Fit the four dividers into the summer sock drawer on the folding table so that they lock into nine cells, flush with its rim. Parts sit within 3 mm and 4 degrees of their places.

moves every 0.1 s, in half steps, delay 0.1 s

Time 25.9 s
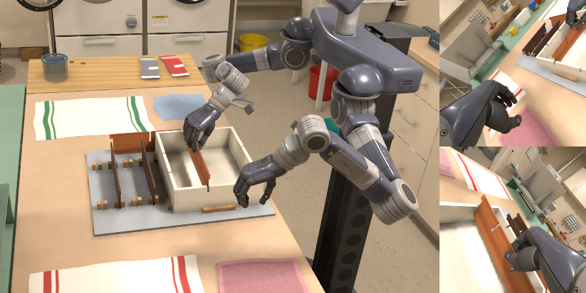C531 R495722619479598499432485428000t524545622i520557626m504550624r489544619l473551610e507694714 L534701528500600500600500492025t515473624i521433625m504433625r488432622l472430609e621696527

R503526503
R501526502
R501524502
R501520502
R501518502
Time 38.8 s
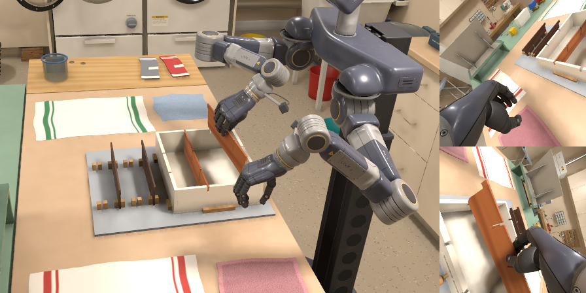C531 R517708624472591531424499435000t517541623i521556626m506552624r488547621l472551610e500661685 L534701528500600500600500492025t515473624i521433625m504433625r488432622l472430609e621696527

R500524506497514503500e503474490
R501530504499508502500e502476492
R501532504e504474495
R501532504e504478495
R501530502e502494494
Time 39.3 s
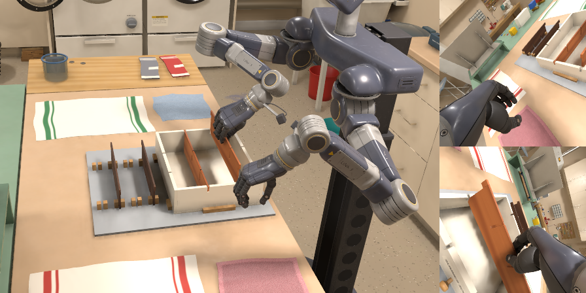C531 R516717625473591532420497440000t517541623i521556626m506552624r488547621l472551610e501654683 L534701528500600500600500492025t515473624i521433625m504433625r488432622l472430609e621696527

R501526502e499508496
R501514502
hold
hold
R503510503
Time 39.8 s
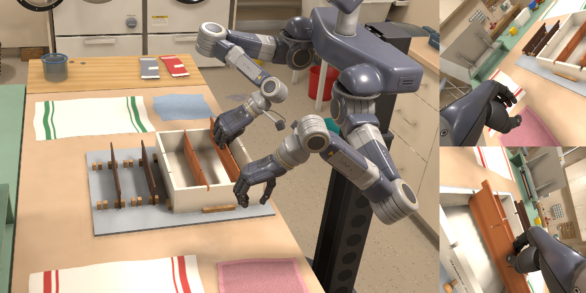C531 R516720625473591532420497440000t517541623i521556626m506552624r488547621l472551610e501655682 L534701528500600500600500492025t515473624i521433625m504433625r488432622l472430609e621696527

R501520502
R501524502
R501524502
R501524502
R501524502
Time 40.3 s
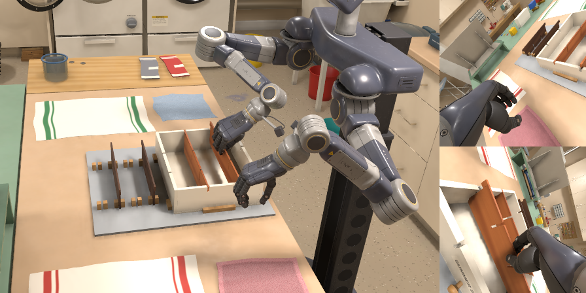C531 R516727625473591532420497440000t517541623i521556626m506552624r488547621l472551610e501660681 L534701528500600500600500492025t515473624i521433625m504433625r488432622l472430609e621696527

R501522502e499508498
R503518503e499504498
R501514504
R501512502
R501506502
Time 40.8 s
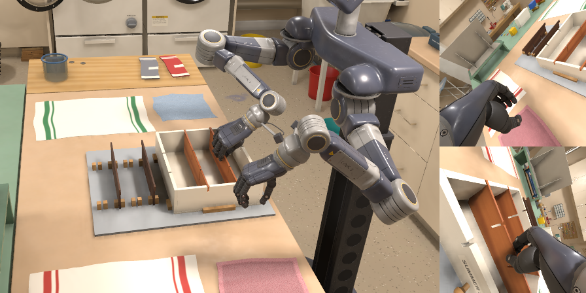C531 R516732625473591532420497440000t517541623i521556626m506552624r488547621l472551610e501662680 L534701528500600500600500492025t515473624i521433625m504433625r488432622l472430609e621696528

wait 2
Rt501519491i499484493m500494497r500498499
Rt501500500i500499500m500499500r500499500
Rt500499500i500502500m500502500r500502500l500502500
Rt499498500i499503500m500503500r500503500l500503500
Rt499498500i500504500m500504500r500505500l500505500
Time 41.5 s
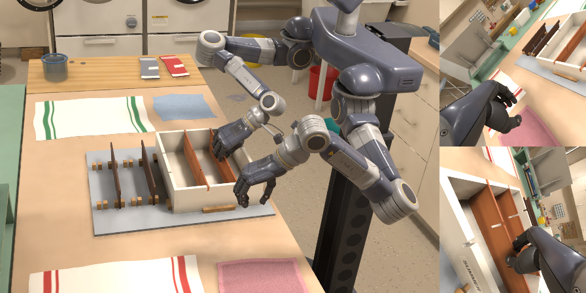C531 R516732625473591532420497440003t518539624i521559627m507555624r488549621l472552610e501662680 L534701528500600500600500492025t515473624i521433625m504433625r488432622l472430609e621696528

Rt499492500i500508499m500509500r500508500l500510500
Rt498488500i500509499m500511501r500512500l500513500
Ri500506499m498509501l500509500
Rr500511501l501508500
hold
